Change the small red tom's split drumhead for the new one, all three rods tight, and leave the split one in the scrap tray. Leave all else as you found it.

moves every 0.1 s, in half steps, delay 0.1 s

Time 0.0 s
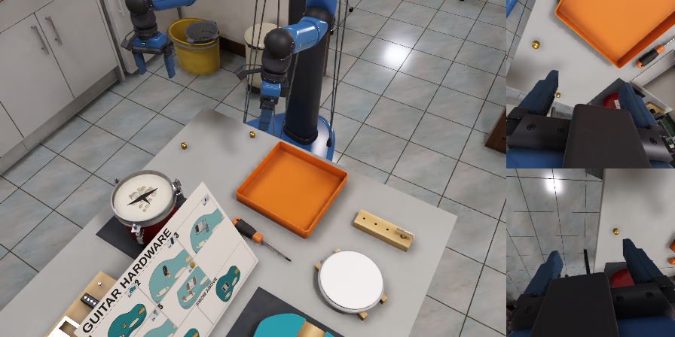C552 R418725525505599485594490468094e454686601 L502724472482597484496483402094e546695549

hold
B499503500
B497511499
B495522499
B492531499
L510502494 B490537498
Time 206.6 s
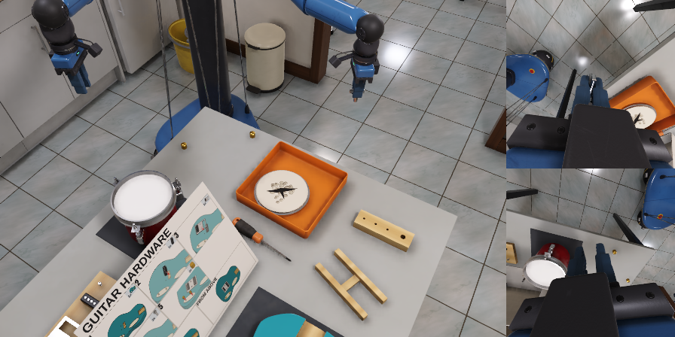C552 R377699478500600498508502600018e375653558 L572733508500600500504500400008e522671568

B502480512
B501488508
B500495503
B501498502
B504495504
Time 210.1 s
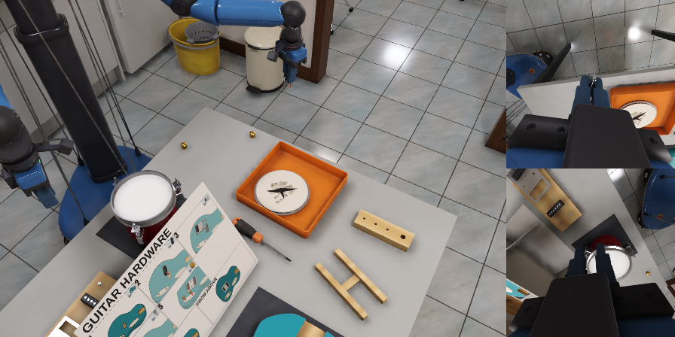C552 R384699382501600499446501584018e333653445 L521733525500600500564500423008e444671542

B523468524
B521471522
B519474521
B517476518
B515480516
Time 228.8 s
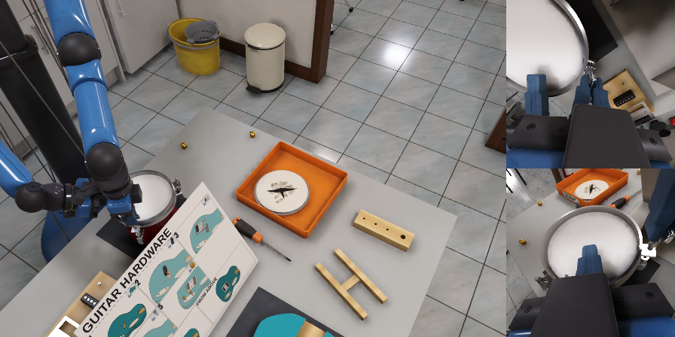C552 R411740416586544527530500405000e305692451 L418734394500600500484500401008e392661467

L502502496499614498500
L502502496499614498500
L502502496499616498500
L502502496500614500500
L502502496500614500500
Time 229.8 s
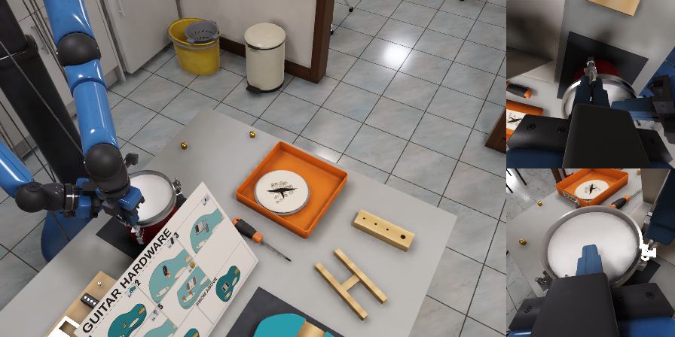C552 R412740416586544527530500405000e305692451 L418734394500600500428500570008e391661467

L501502497500614500500
L502502499500614500500
L502502499500614500500
L502502499498614501500
L502502499500614500500
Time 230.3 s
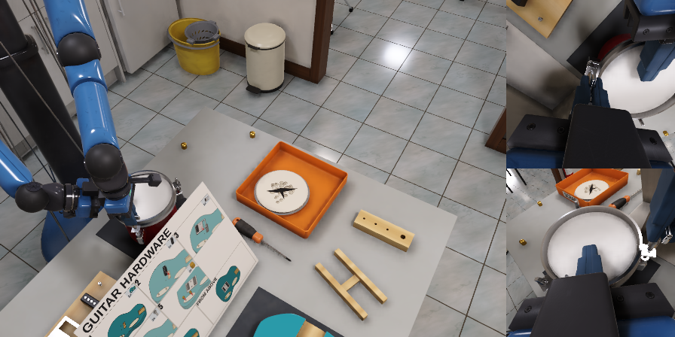C552 R412740415586543527530500405000e305692451 L418734394500600500528500596008e391662468

L502502499500614500500
L502502499500606500500
L502494499500566500500
L502486499500514500500
L502488499500456500500
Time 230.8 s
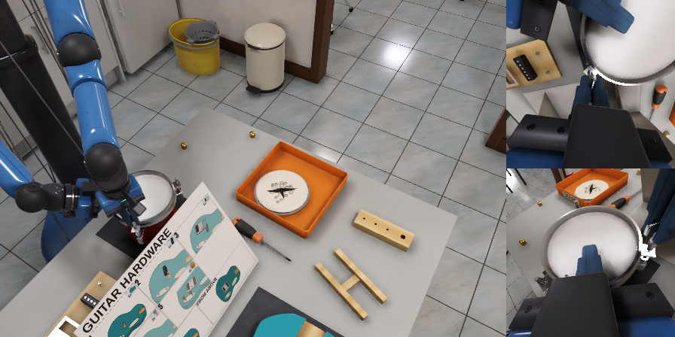C552 R412740415586543527530500405000e305692451 L418733394500600500584500554008e391662468

L501496497500410500500
L501502497501388502500
L501502497501386502500
L501500497500386500500
L501500497500386500500
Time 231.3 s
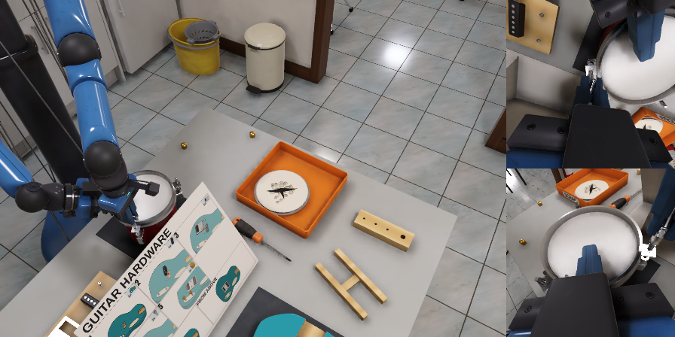C552 R412740415586543527530500405000e305692451 L418732394500600500500500600008e391662468

L502502499500386500500
L503500498500386500500
L502500499501386502500
L502500499501386502500
L503502498500386500500
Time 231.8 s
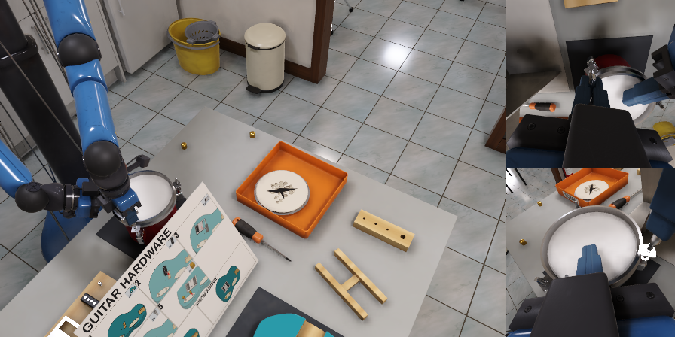C552 R412740415586544527530500405000e305692451 L418732394500600500417500556008e391662468

L502502496500386500500
L502502499501386502500
L502500499501386502500
L502500499500386500500
L502502499500386500500
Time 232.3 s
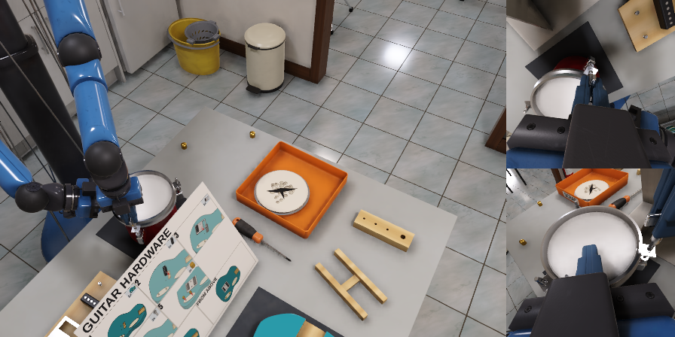C552 R412740415586543527530500405000e305692451 L419732394500600500412500453008e391662468

L500502500501386502500
L502500499501384502500
L502500499500384500500
L502502499500386500500
L502502499500386500500
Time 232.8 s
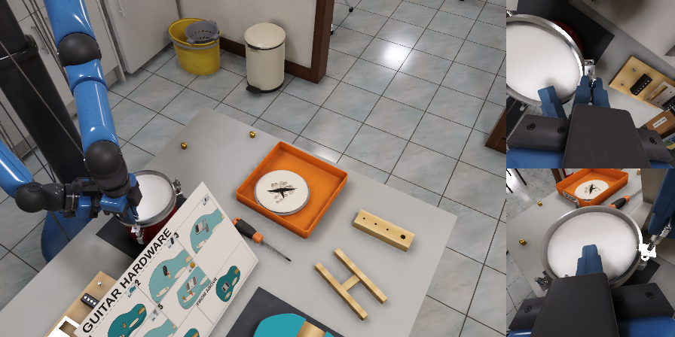C552 R412740415586543527530500405000e305692451 L418732394500600500512500401008e391662468

L502500499500394500500
L502506499500434500500
L502510499
L502510499
L502514499500500500500
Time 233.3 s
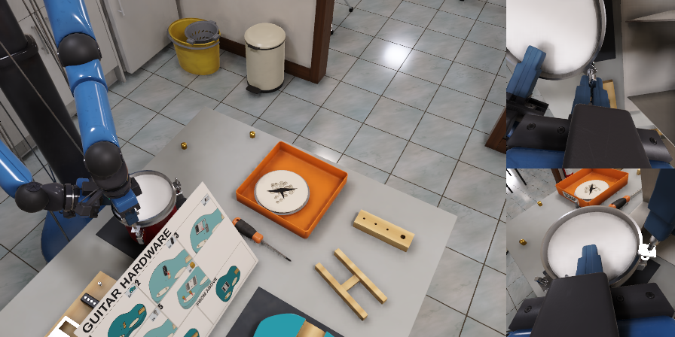C552 R411740416586544527530500405000e305692451 L418733394500600500559500419008e391662468

hold
hold
hold
hold
L503502498500548500500
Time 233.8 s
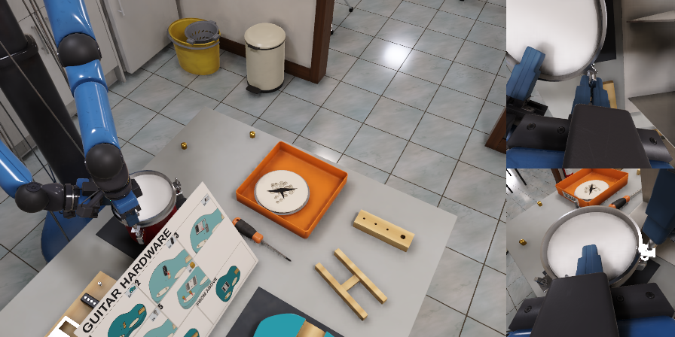C552 R412740415586543527530500405000e305692451 L418734394500600500559500419008e391662468

L503502498500596500500
L503502498500614500500
L502502496500614500500
L502502496499614498500
L502502496499614498500
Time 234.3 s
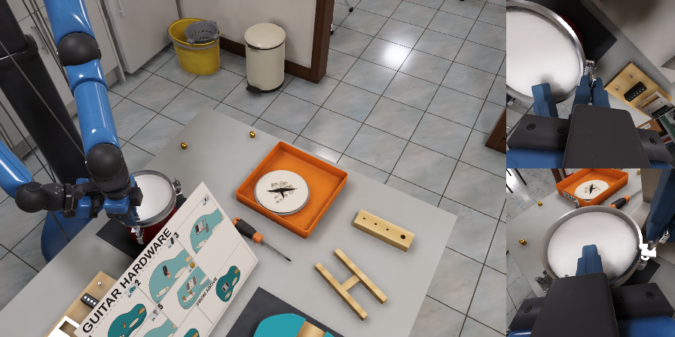C552 R411740416586544527530500405000e305692451 L418734394500600500463500407008e392661467

L502502496499614498500
L502502496500614500500
L502502496500614500500
L502502496499614498500
L501502497499616498500
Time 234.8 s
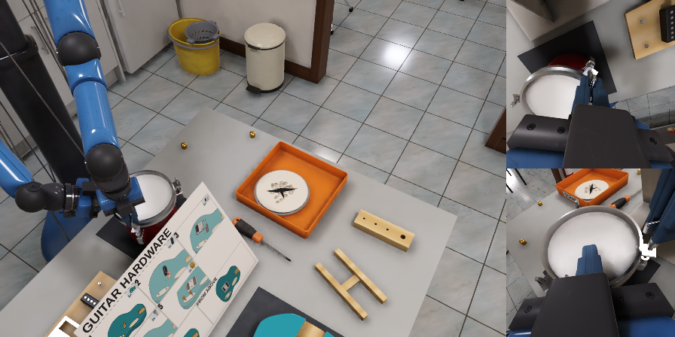C552 R411740416586544527530500405000e305692451 L418734394500600500402500479008e392661467

L501502497500614500500
L501502497500614500500
L501502497500614500500
L501502497500614500500
L501502497498614501500
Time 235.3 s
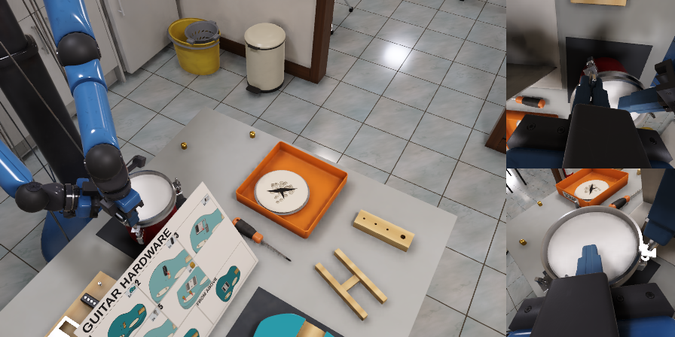C552 R412740416586544527530500405000e305692451 L418734394500600500444500583008e391661467

L502502499498614501500
L502502499500614500500
L502502499500614500500
L502502499500614500500
L502502499498614501500
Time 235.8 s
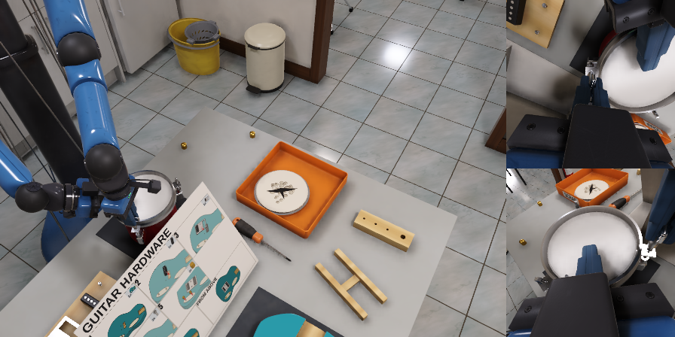C552 R412740415586543527530500405000e305692451 L418734394500600500548500588008e391661467

L502502499498606501500
L502494499500566500500
L502486499500516500500
L502488499500456500500
L501496497500408500500
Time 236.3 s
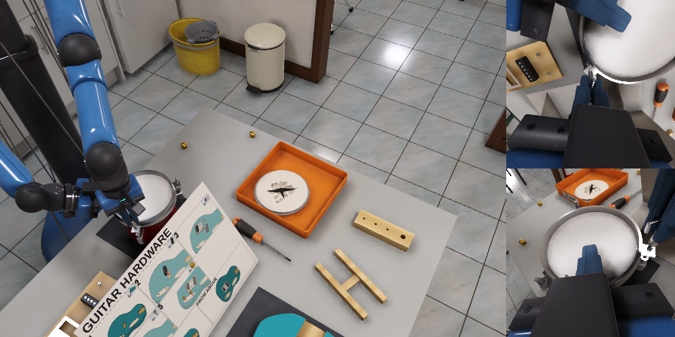C552 R412740415586543527530500405000e305692451 L418733394500600500581500559008e391663468

L501500497500388500500
L501502497500388500500
L501502497501386502500
L501502497501386502500
L503500498502386499500
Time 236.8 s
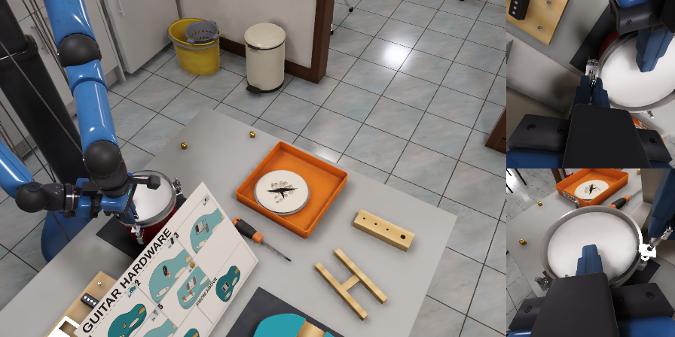C552 R412740415586543527530500405000e305692451 L418733394500600499479501598008e391662468

L502500499502386499500
L501500497500386500500
L502502499501386502500
L502502499501386502500
L502502499500386500500
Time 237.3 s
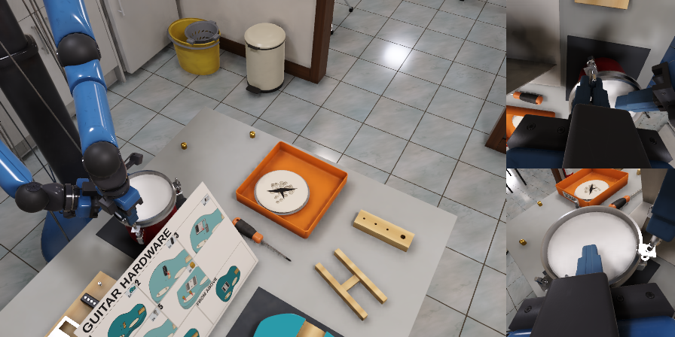C552 R412740415586543527530500405000e305692451 L418732394500600500404500527008e391661467

L502502499500386500500
L502500499500386500500
L503500498500386500500
L502502499500386500500
L502502499500386500500
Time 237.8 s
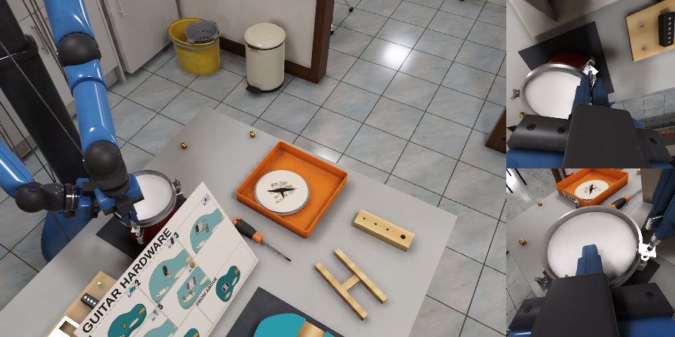C552 R412740415586543527530500405000e305692451 L418732394500600500431500427008e391662468

L503502501501386502500
L502500499498386501500
L502500499500384500500
L500502500500386500500
L502500499500394500500
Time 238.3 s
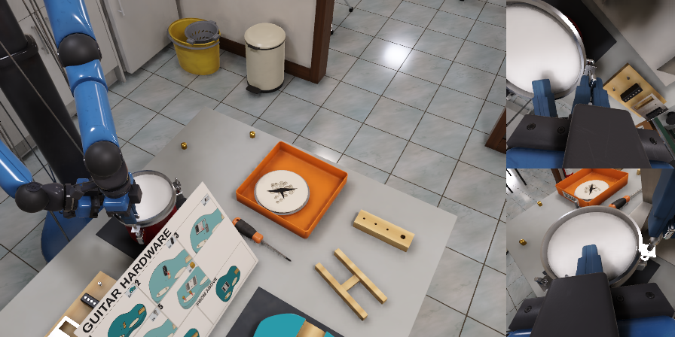C552 R412740415586544527530500405000e305692451 L419732394500600500522500403008e391662468

L502506499500434500500
L501508497500476500500
L502512499
L502514499
hold
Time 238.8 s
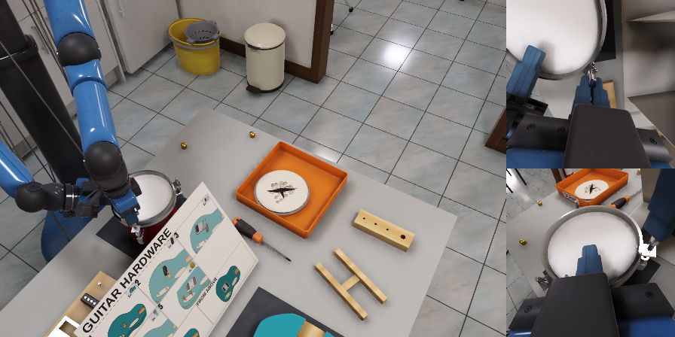C552 R411740416586544527530500405000e305692451 L418734394500600500559500419008e391662468

hold
hold
L503502498500548500500
L503502498500596500500
L502502496500614500500
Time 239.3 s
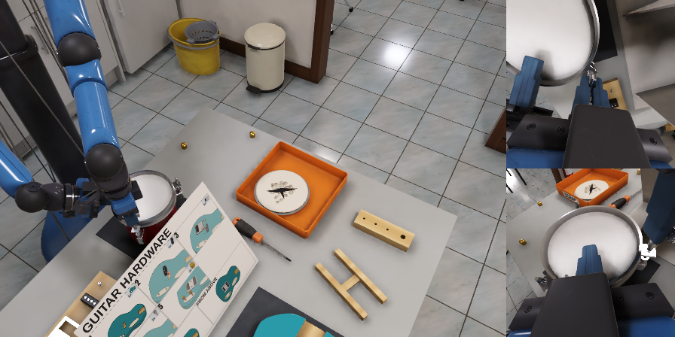C552 R411740416586544527530500405000e305692451 L418734394500600500527500404008e392661467

L502502496500614500500
L502502496500614500500
L502502496499614498500
L502502496499614498500
L502502496500614500500
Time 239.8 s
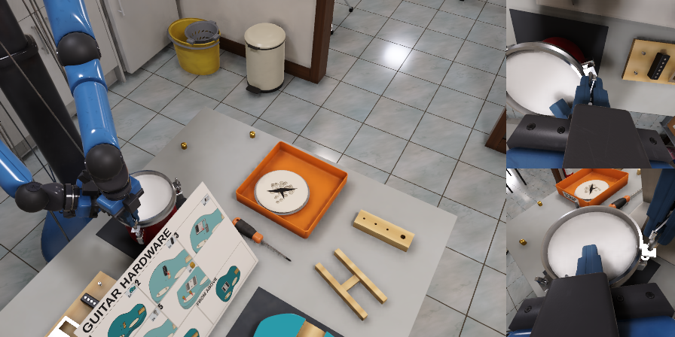C552 R411740416586544527530500405000e305692451 L418735394500600500427500431008e391661467

L502502496500614500500
L501502497500614500500
L501502497500614500500
L501502497498614501500
L501502497498614501500
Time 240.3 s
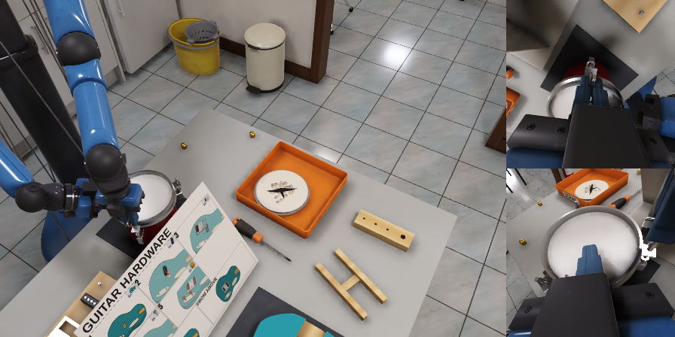C552 R412740416586544527530500405000e305692451 L418735394500600500405500532008e392661467

L501502497499614498500
L501502497499616498500
L501502497500616500500
L501502497500614500500
L502502499500614500500
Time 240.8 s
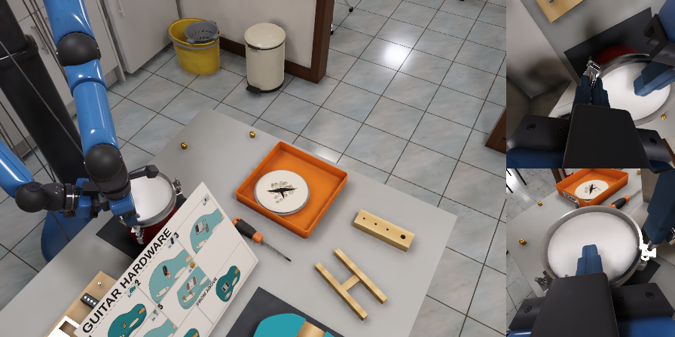C552 R412740416586544527530500405000e305692451 L418735394501600500495500600008e391661467

L502502499498614501500
L502502499498614501500
L502502499500614500500
L502502499500606500500
L502494499500566500500
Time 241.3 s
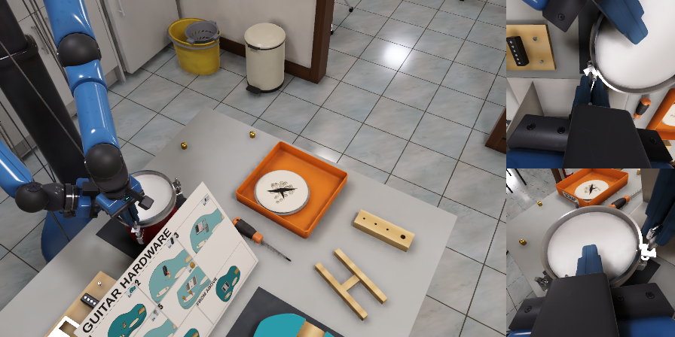C552 R412740415586543527530500405000e305692451 L418735394500600500582500557008e391662468

L502486499500516500500
L501488497500458500500
L501496497500416500500
L501500497501398502500
L502502499501396502500
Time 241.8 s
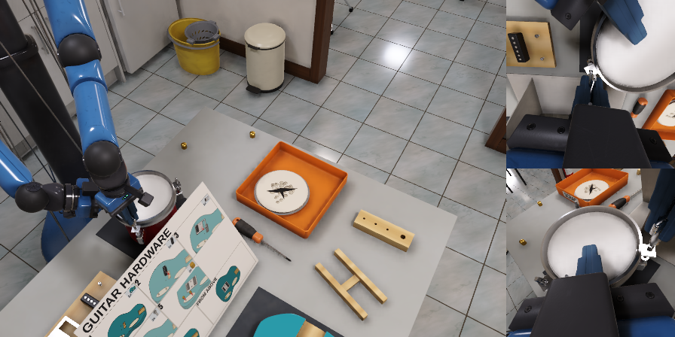C552 R412740416586544527530500405000e305692451 L418733394500600500546500589008e391662468

L502502499500396500500
L501502497500394500500
L501500497500394500500
L502500499501396502500
L502502499501396502500
